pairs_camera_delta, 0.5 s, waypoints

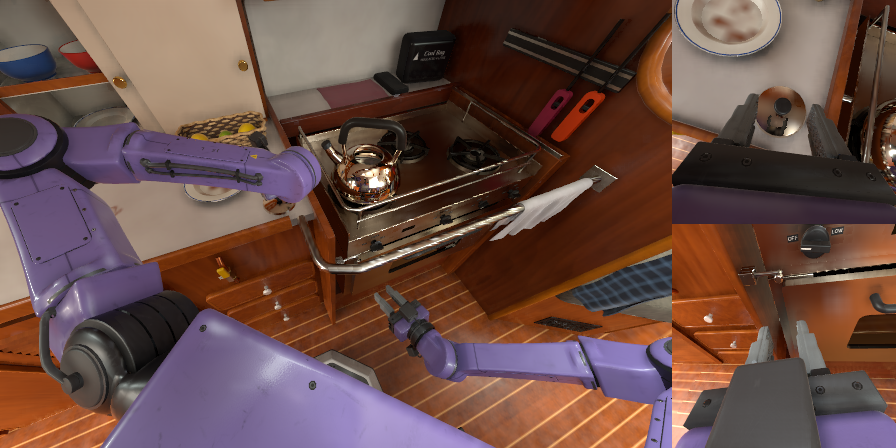R 139 204 661, -49 -45 75, 85 -43 31, 32. L -151 -97 576, -38 -7 92, 84 -44 31, 60. Camera 1436, 0 -58 -81

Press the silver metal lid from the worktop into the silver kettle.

R: position x=+0 y=+0 z=+0 | L: position x=-12 y=+15 z=+58 grip=-14
